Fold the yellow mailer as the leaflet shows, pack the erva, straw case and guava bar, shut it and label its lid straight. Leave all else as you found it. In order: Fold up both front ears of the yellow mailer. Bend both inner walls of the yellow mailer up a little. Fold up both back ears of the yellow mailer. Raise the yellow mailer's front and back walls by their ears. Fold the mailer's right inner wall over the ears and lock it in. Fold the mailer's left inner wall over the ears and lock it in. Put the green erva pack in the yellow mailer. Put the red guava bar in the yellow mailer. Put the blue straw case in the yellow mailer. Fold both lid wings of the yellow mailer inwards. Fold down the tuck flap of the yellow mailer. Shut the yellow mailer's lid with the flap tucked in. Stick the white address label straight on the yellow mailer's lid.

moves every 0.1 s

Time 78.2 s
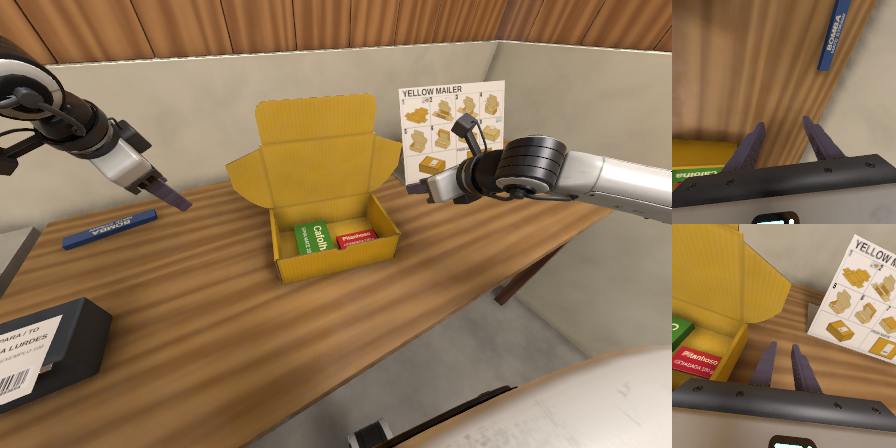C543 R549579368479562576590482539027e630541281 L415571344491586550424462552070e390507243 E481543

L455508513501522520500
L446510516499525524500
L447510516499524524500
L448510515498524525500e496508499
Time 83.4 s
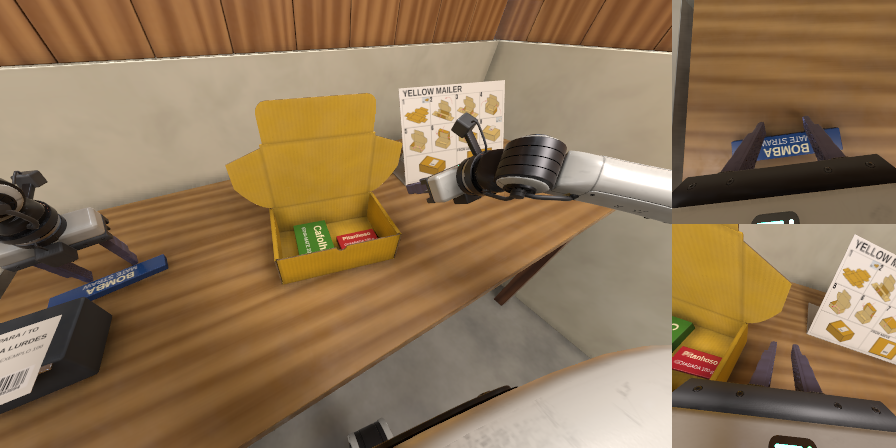C543 R549579368479562576590482539027e630541281 L376604322480594527580500559070e378522232 E481543

L497471504502493495500
L497470502503487490500
L496471500503481485500
L496472500503476482500
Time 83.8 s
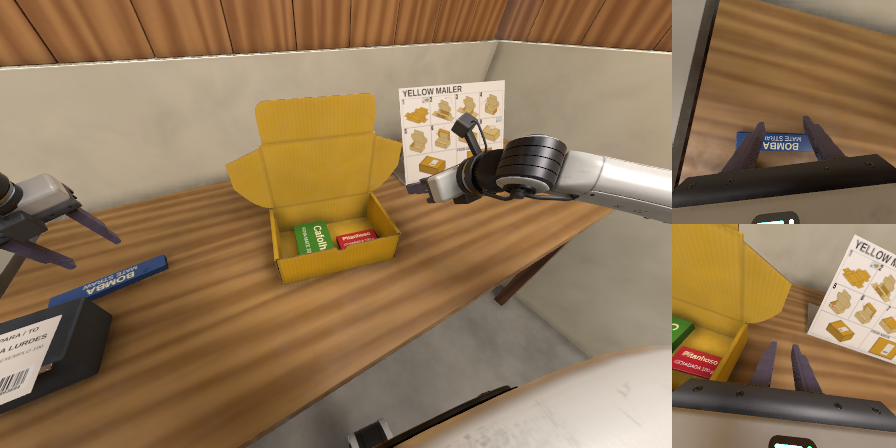C543 R549579368479562576590482539027e630541281 L374591323490595528563484576070e378520229 E481543

L497477499502474480500
L499481498501474480500
L500486496500474480500e499497495
L502491494499474481500e498499494
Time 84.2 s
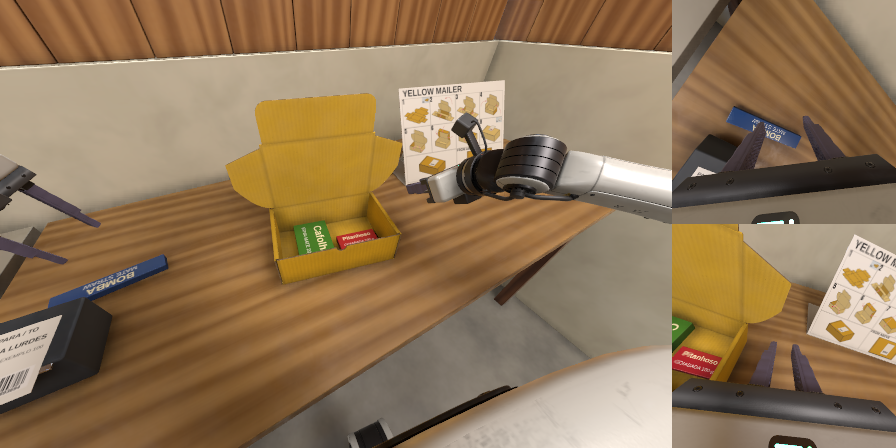C543 R549579368479562576590482539027e630541281 L374583322508595530521469593070e377520227 E481543

L504496491497475481500e496505492
L506502489496475480500e495507491
L507505488495475480500e495506490
L507508487493475480500
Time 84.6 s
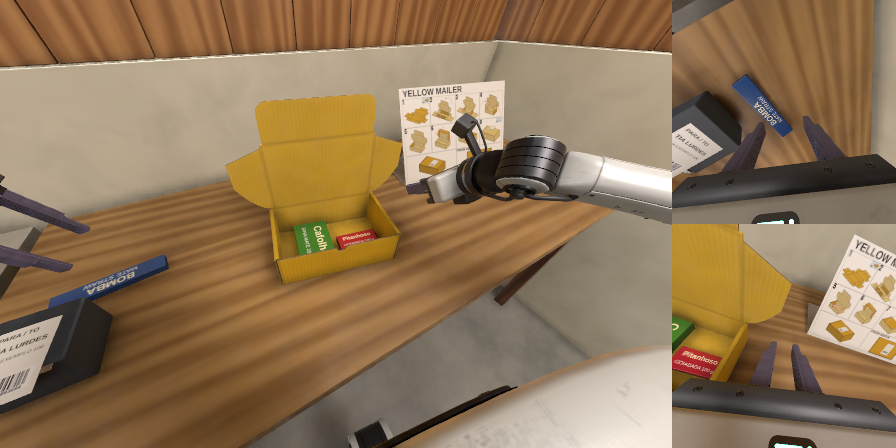C543 R549579368479562576590482539027e630541281 L377584317525592530475476594070e375522223 E481543

L507511487492476480500
L506512490491478481500
L505510494492482485500
L504507498494487490500
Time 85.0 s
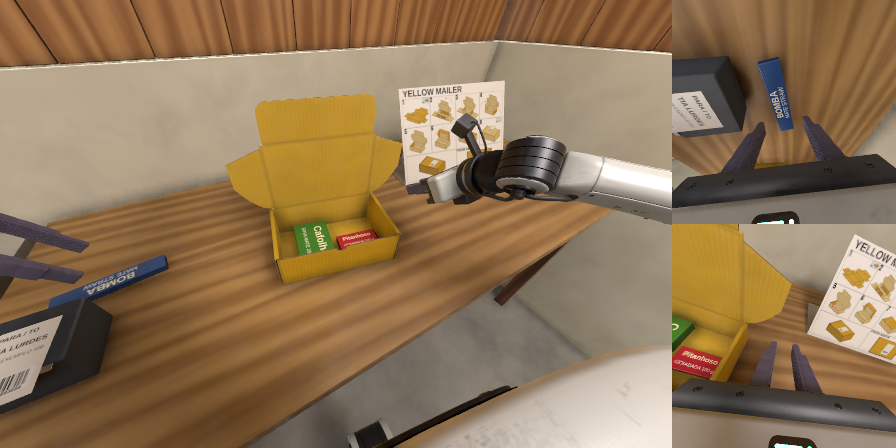C543 R549579368479562576590482539027e630541281 L379589313539587529444497583070e374526221 E481543

L502504499497494495500
hold
L500500500500500500500
hold
L500503501
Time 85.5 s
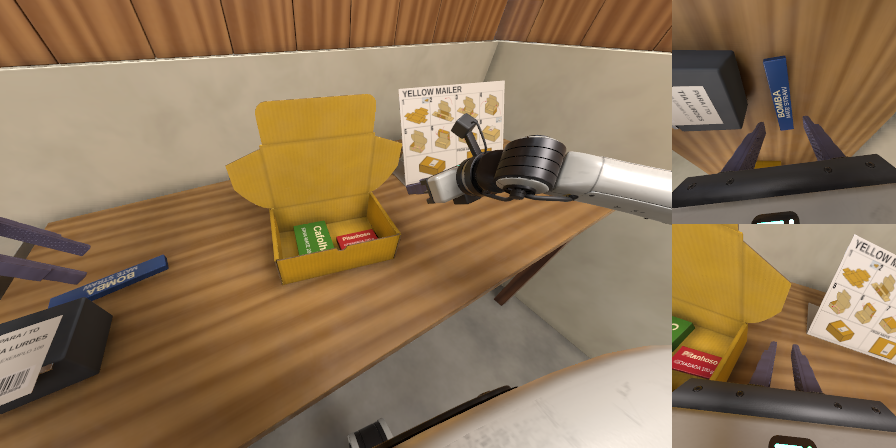C543 R549579368479562576590482539027e630541281 L380589313541587529441500581070e374527221 E481543

L502514502
L504525503500500500497
L505529503
L504529503
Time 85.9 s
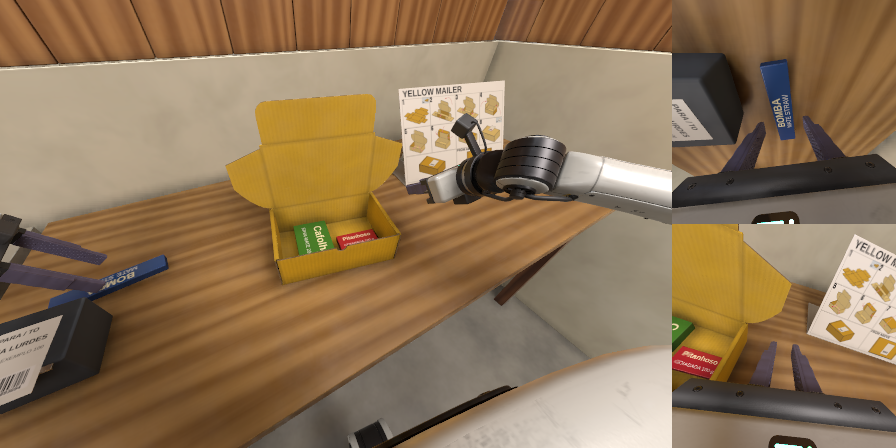C543 R549579368479562576590482539027e630541281 L381600314541587529441501581070e374530223 E481543

L503525503
L502520502
L501511501500499500497
L500504500e501496500
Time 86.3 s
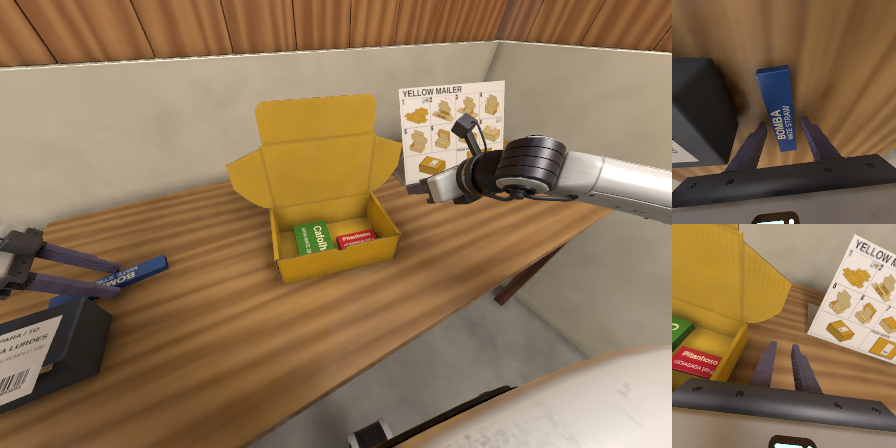C543 R549579368479562576590482539027e630541281 L382607315541587530440501580064e374533224 E481543

L500500499500500500497e500497501
Le500499499
L499500500500500500497
L500501500
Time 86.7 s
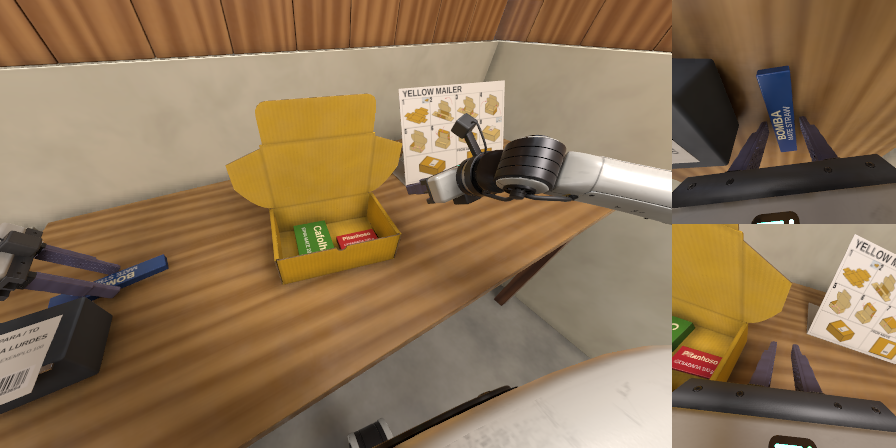C543 R549579368479562576590482539027e630541281 L382607315541586529441501580058e374532224 E481543

L500500500500500500497
L500500500
L500500500500500500497
hold
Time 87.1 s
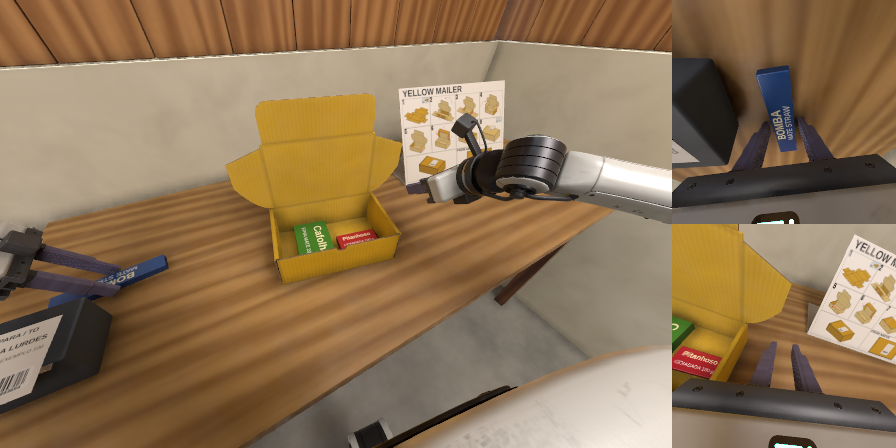C543 R549579368479562576590482539027e630541281 L382607315541586529441500580052e374532224 E481543

L500500500500500500497
hold
L500500500500500500497
hold
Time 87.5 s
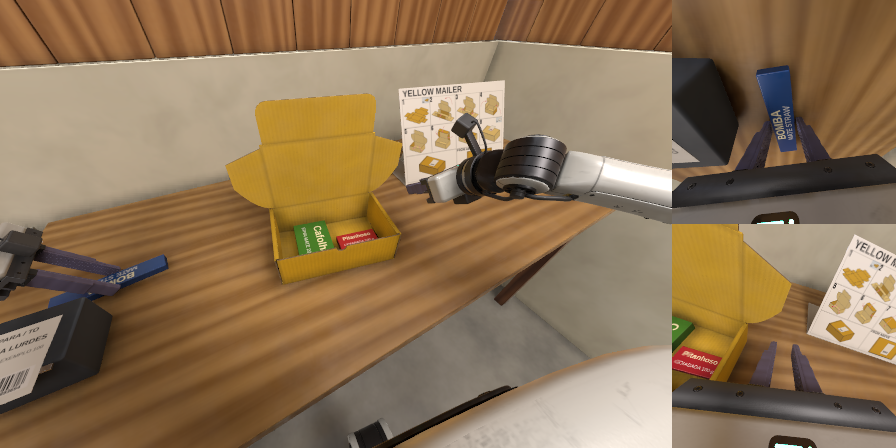C543 R549579368479562576590482539027e630541281 L382607315541586529441500580046e374532224 E481543

L500500500500500500497
hold
L500500500500500500497
hold
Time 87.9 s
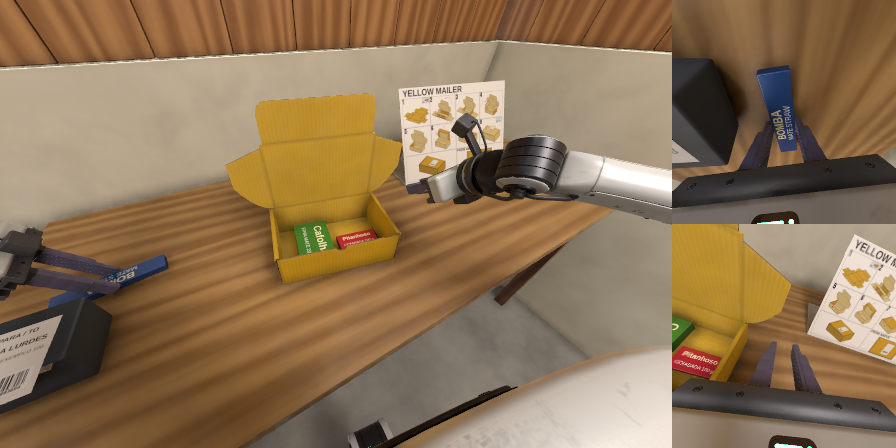C543 R549579368479562576590482539027e630541281 L382607315541586530441500580039e374532224 E481543

L500500500500500500497
hold
hold
L500500500500500500497
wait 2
L501488501
L505475503
L520468512
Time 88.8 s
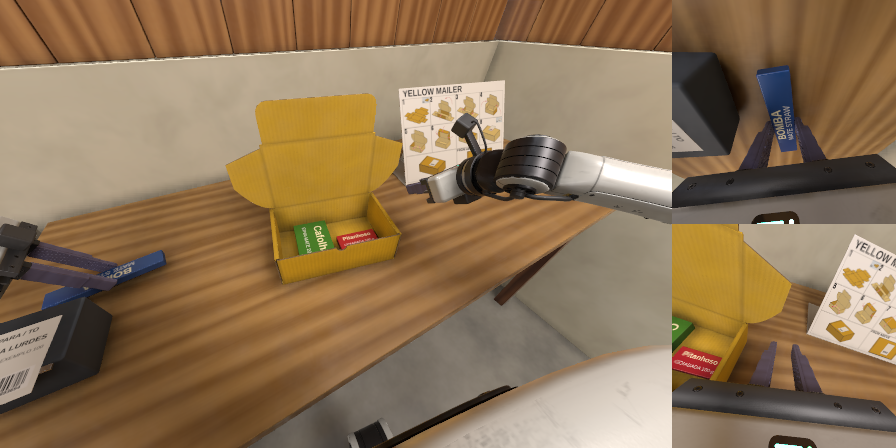C543 R549579368479562576590482539027e630541281 L383602316541586530441500580039e374530224 E481543

L537469520
L548472521
L553474517e509481514
L557476510
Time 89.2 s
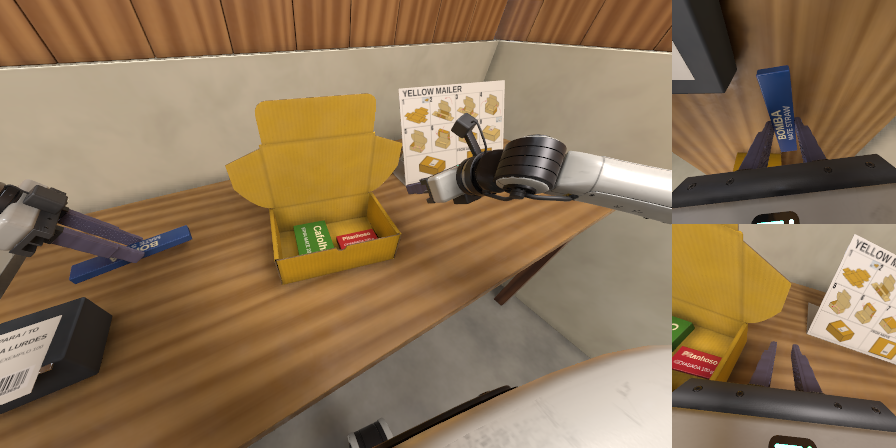C543 R549579368479562576590482539027e630541281 L402589324540587529441500580039e377523230 E481543

L559478502
L559480495
L559481490
L559483487e509479503
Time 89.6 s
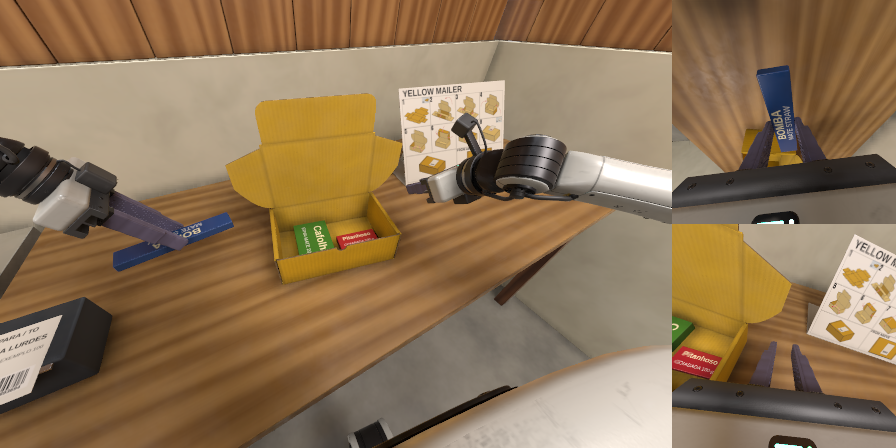C543 R549579368479562576590482539027e630541281 L428580323540587530441500580039e380516232 E481543

L560486486
L561489489500502500500
L561492494500504500500
L562495503500507500500
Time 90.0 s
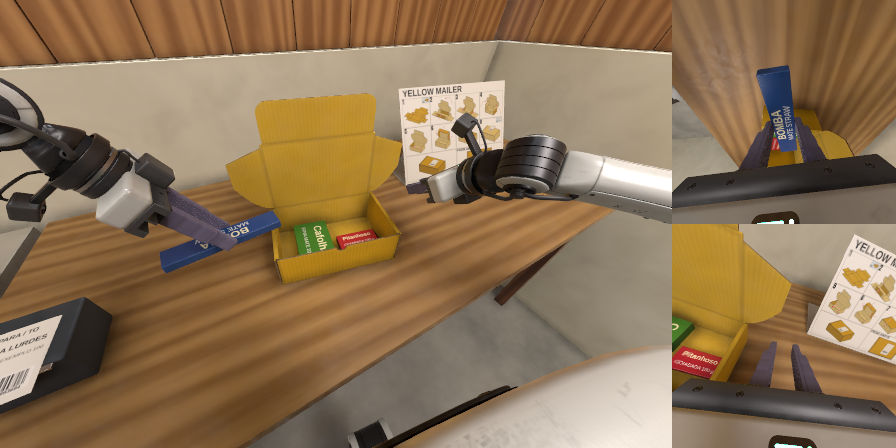C543 R549579368479562576590482539027e630541281 L455575319540587529443500582039e387507238 E481543

L561499512499509500500e533492539
L558502521499510499500e538499543
L555504528500510499500e541507543
L551507534501510499500e544515543
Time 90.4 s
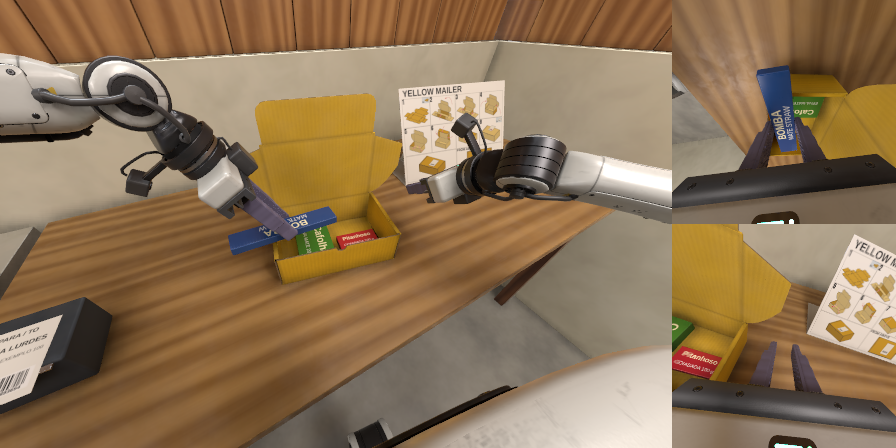C543 R549579368479562576590482539027e630541281 L478576326543587522454501589039e403506257 E481543

L546509536501510499500
L534511531501510499500
L522511522501509499500
L509506512501505499500
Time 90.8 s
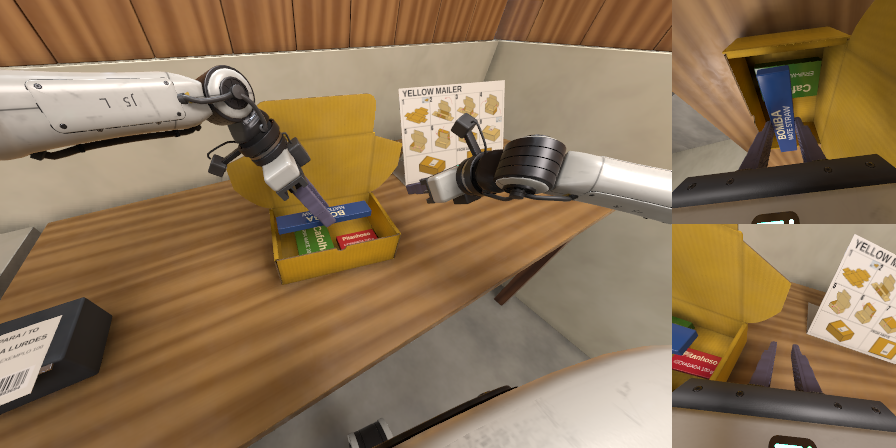C543 R549579368479562576590482539027e630541281 L496580340547587515468501595039e420516271 E481543

L502502504
L499500501501500500500
hold
L499501501
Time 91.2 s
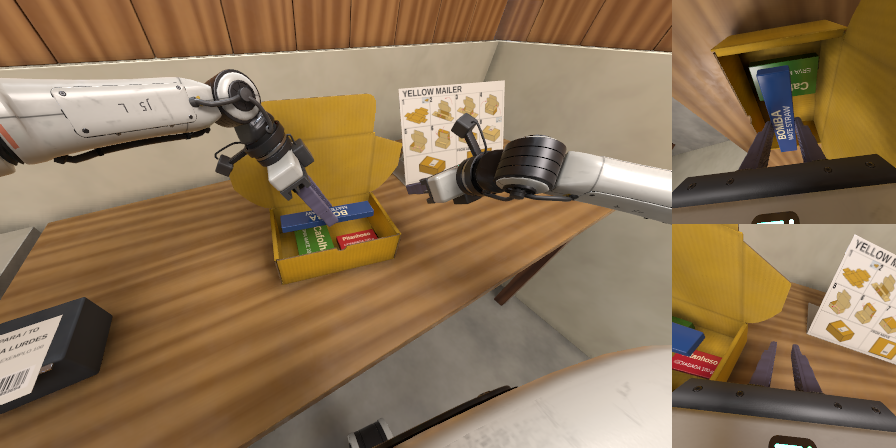C543 R549579368479562576590482539027e630541281 L498581342548587514471500596039e421517272 E481543

L499509501
L499520500
L500528500
L500531500
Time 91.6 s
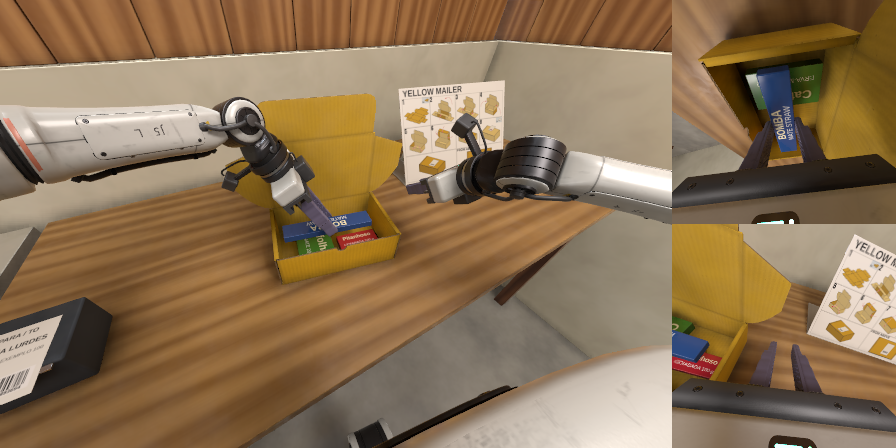C543 R549579368479562576590482539027e630541281 L497591342548587514471500596039e421521273 E481543

L500526500
L500519499
L500515500
L499512500500500500510
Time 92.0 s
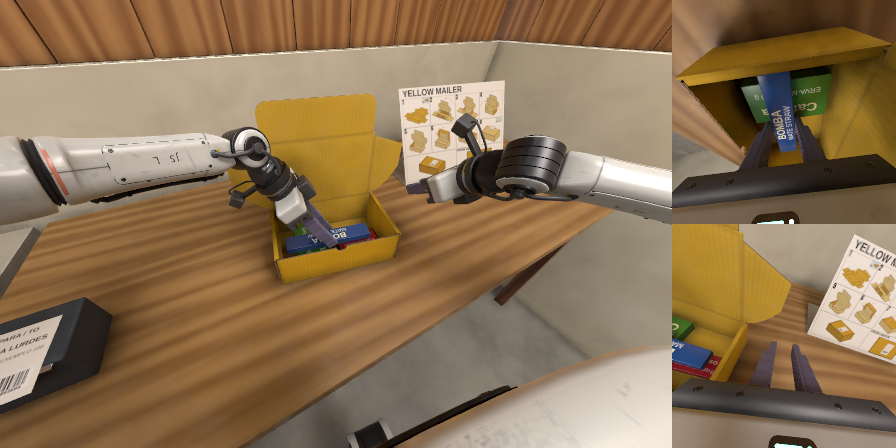C543 R549579368479562576590482539027e630541281 L497599342548587514471500596039e420525274 E481543

L500507500
hold
hold
hold
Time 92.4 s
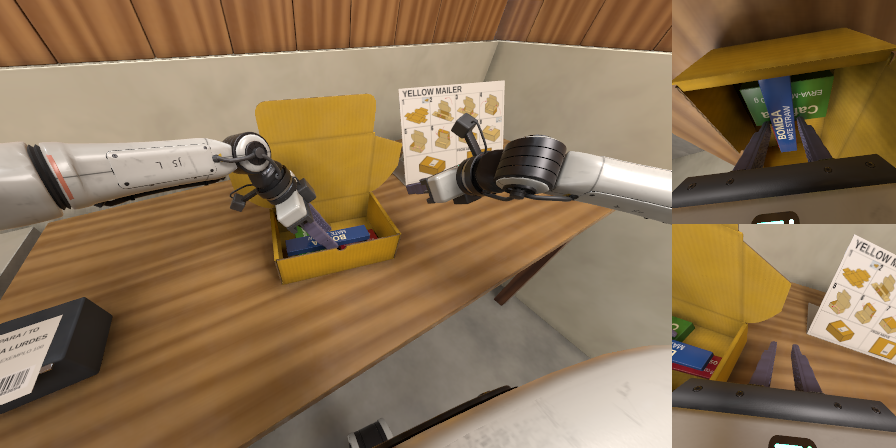C543 R549579368479562576590482539027e630541281 L497600342548587514471500596049e420527274 E481543

hold
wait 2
L500484500
L500467500
L499455499e501474494
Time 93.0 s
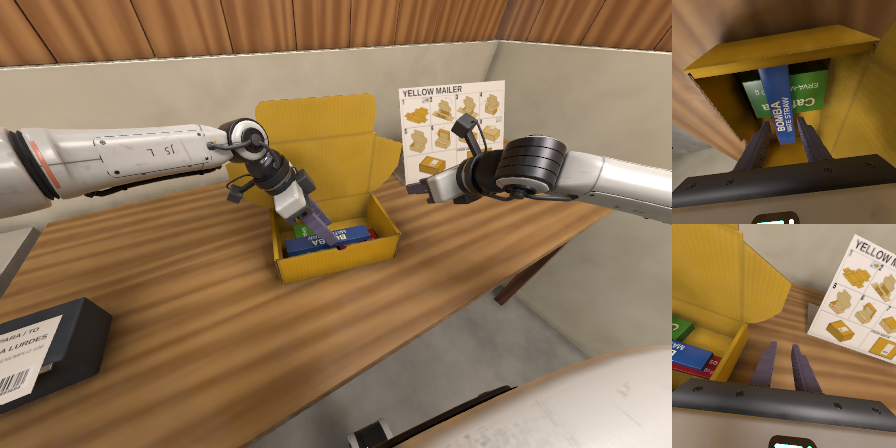C543 R549579368479562576590482539027e630541281 L497593342548587514471500596049e420523273 E481543

L496452495501501501500
L483467477504509505500
L468487456507518509500
L459496448508523511500
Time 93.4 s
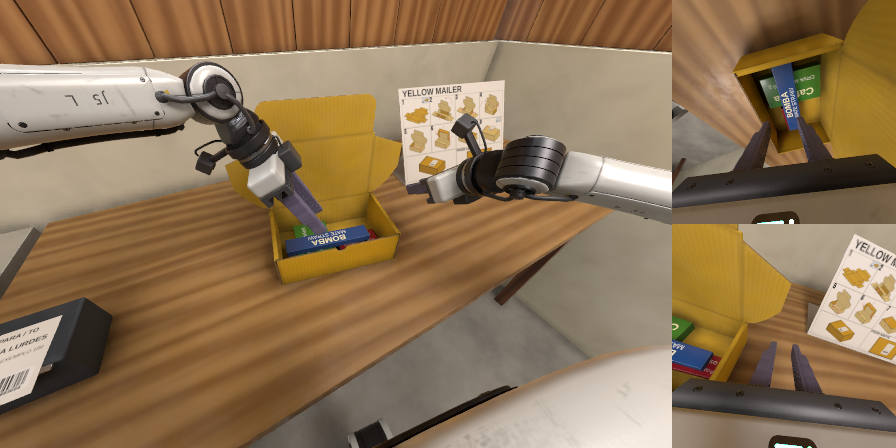C543 R549579368479562576590482539027e630541281 L492579335545588514480495598049e412512266 E481543

L455496448507524512500
L451494453506526513500e466488467
L447493459506528513500e469492467
L442494470505531513500e473499471
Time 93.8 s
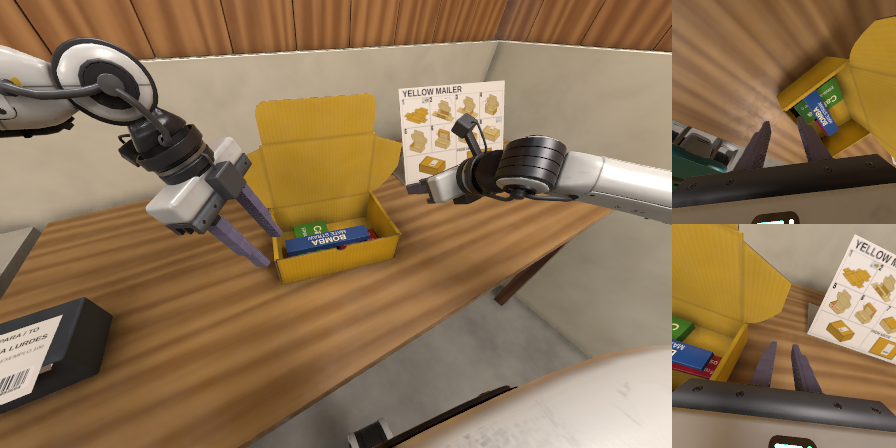C543 R549579368479562576590482540027e630541281 L469576311531595510524482595049e396507251 E481543

L437495481504532514500e477503476
L433499493503533514500e483506483
L432503501502533513500e487509488
L433508504500533513500e490510492
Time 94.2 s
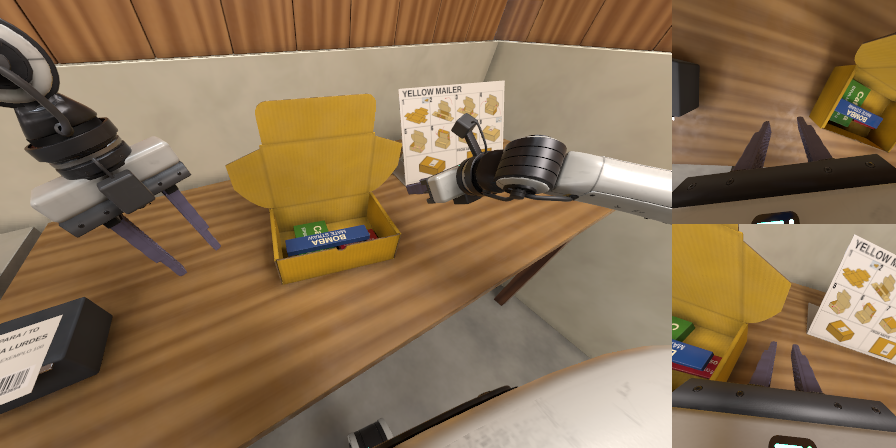C543 R549579368479562576590482539027e630541281 L445575306517598506564485575049e388509242 E481543

L437510503500533513500e492509495
L452510502499527511500e495506497
L468508500498520508500
L485505500499511505500
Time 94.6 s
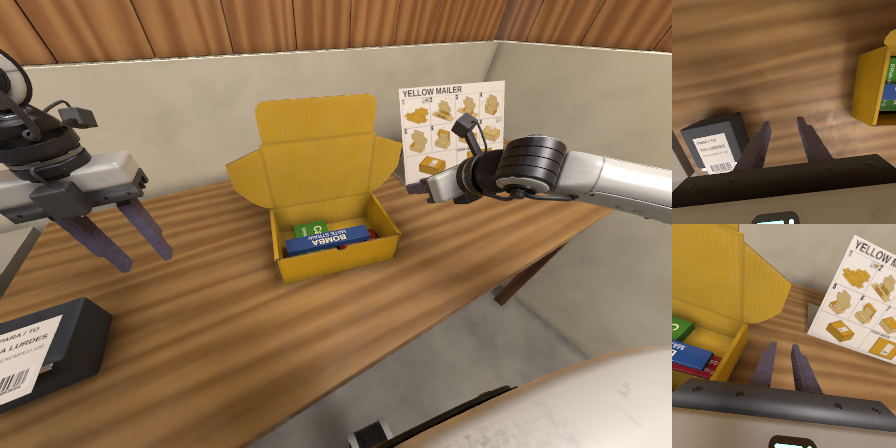C543 R549579368479562576590482539027e630541281 L422578307503600501591497541049e386512240 E481543

hold
L499500500
L500500500500500500500
hold
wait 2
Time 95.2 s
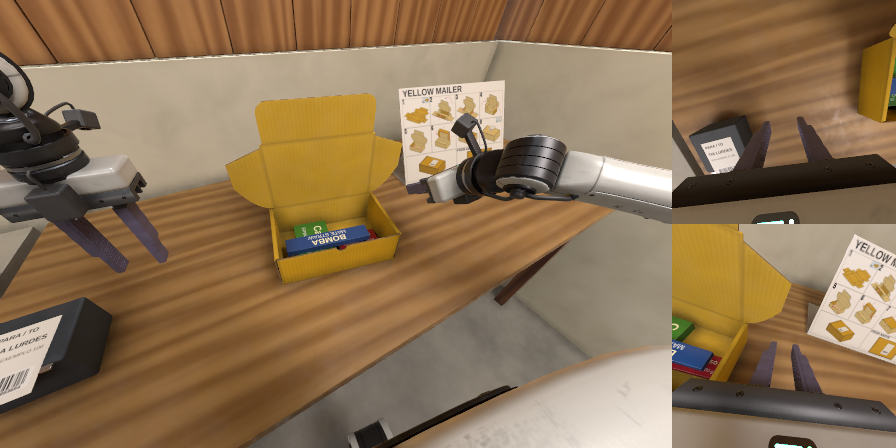C543 R549579368479562576590482539027e630541281 L419579307500600500594500535049e385512240 E481543

R500498500 L500498500
R500493500e500492500 L500493500e500493501
R500486500e500484500 L500486501e500485501
R500480500e500478500 L500480500e501479501
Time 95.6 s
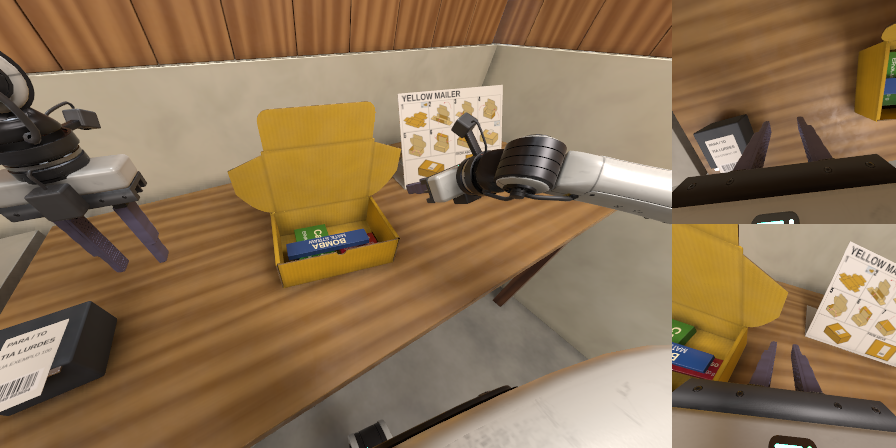C543 R549579368479562576590482539027e630542281 L419579307500600500594500535049e385514240 E481543

R500476500e500478500 L500476500e501478500
R500473500e500479500 L500474500e501478500
R500477500e500480500 L500477500e500479500
R500479500e500479500 L500479500e500479500
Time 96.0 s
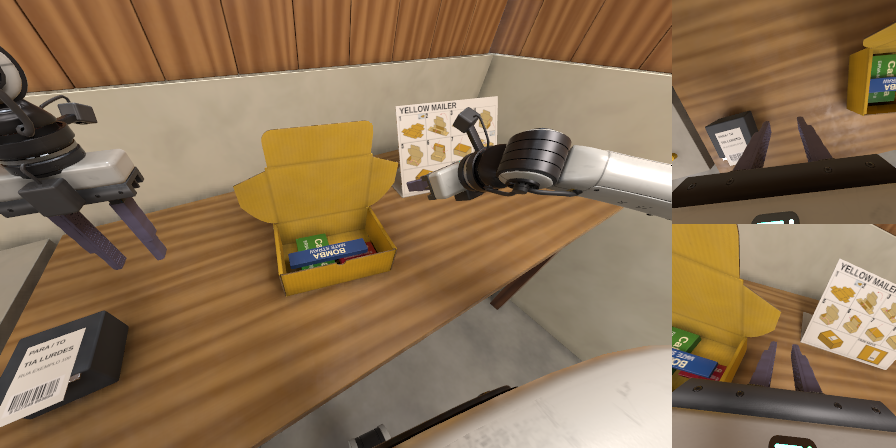C543 R549577368479562576590482539027e630542281 L419577307500600500594500535049e386513240 E481543

R500481500e500479500 L499480500e500479500
R500480500e500480500 L500480500e500480500
R500480500e500480500 L500480500e500480500
R500480500e500480500 L500481500e500480500
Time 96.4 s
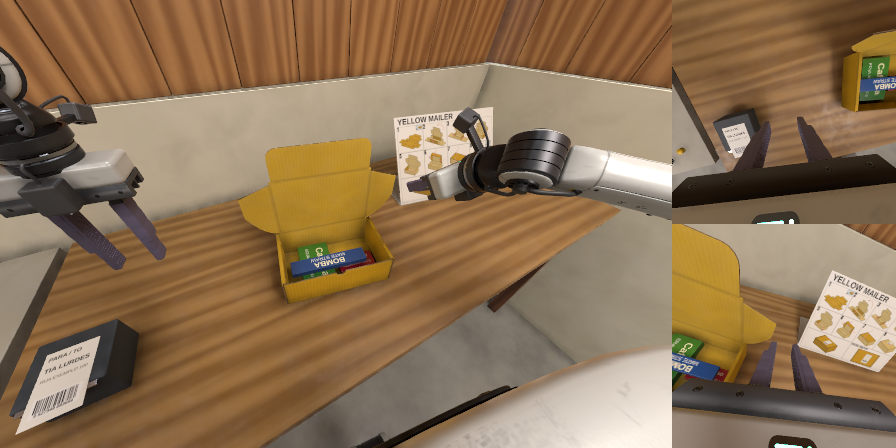C543 R549577368479562576590482539027e630541281 L419577307500600500594500535049e386513240 E481543

R500481500e500480500 L500481500e500480500
R500485500e500481500 L500484500e500482501
R500491500e500485500 L500491500e499486501
hold
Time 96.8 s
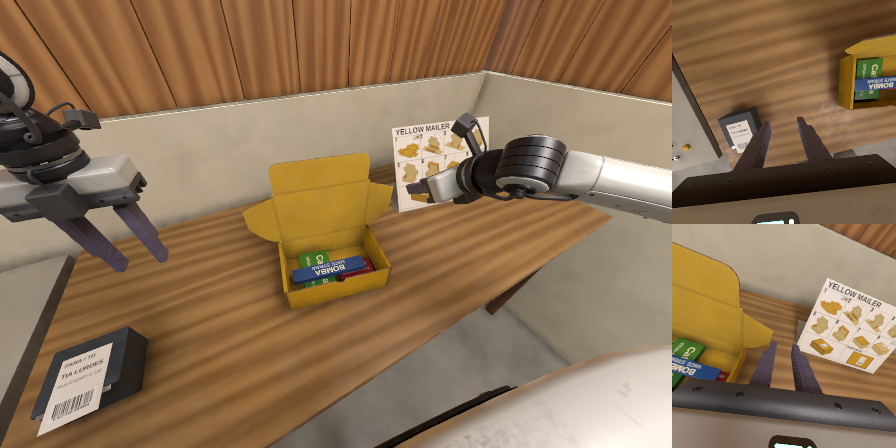C543 R549579368479562576590482539027e630541281 L419579307500600500594500535049e385513240 E481543

hold
hold
hold
hold
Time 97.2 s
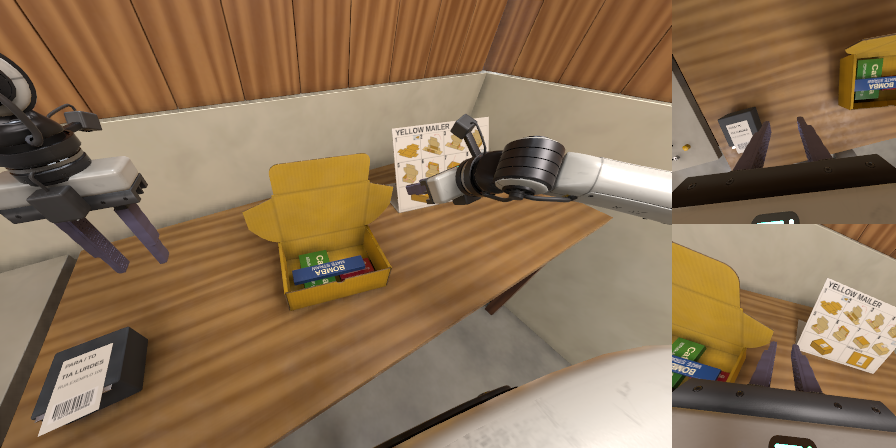C543 R549579368479562576590482539027e630541281 L419579307500600500594500535049e385513240 E481543

B497500499
B487500498
B477500496
B476500496
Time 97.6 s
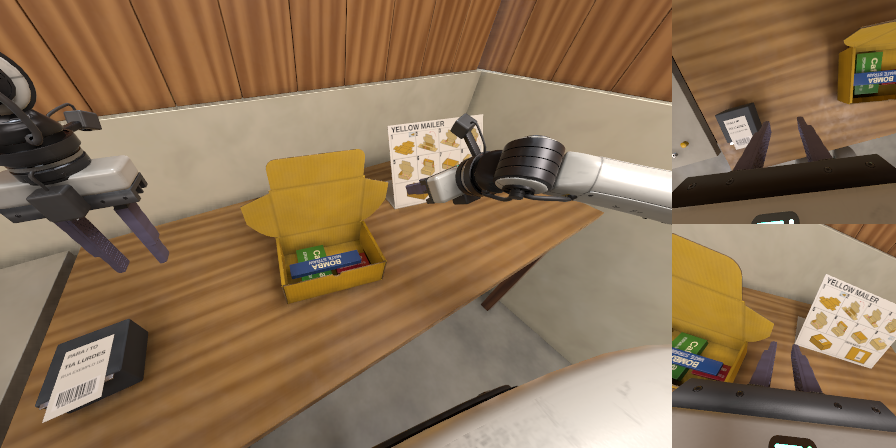C543 R549579368479562576590482539027e629541283 L419579307500600500594500535049e385513241 E481543

B485500497
B496500491
B502500477
R501501501 B502500465
